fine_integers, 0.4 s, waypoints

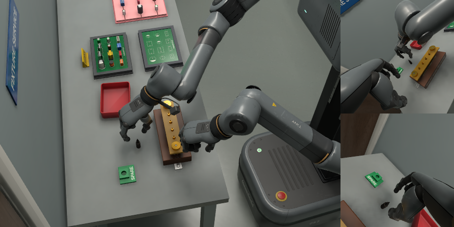R 702 29 74, 5 -1 -100, 99 11 5, 26, tips 17 17 123, 26 75 125, 6 44 75, -13 40 66. L 557 188 172, 3 -2 -100, -89 46 -4, 32, tips 17 -13 123, 26 -79 125, 6 -44 74, -13 -40 66. Camera 786 832 1265, -14 -57 -81, -96 28 -3
70169,2939,7409,20687,23114,411,2561,1659,1698,12317,2605,7459,12469,560,4361,7472,-1312,4035,6647,55678,18846,17193,-16245,26691,-509,3172,1706,-1313,12320,2648,-7914,12488,560,-4356,7438,-1313,-4048,6625

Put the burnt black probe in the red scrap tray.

70121,2956,7098,20681,23118,407,2386,1664,1951,12318,2558,7261,12468,560,4377,7438,-1332,4020,6572,55700,18951,17071,-16248,26688,-507,3173,1742,-1341,12316,2644,-7921,12486,560,-4357,7450,-1324,-4047,6636
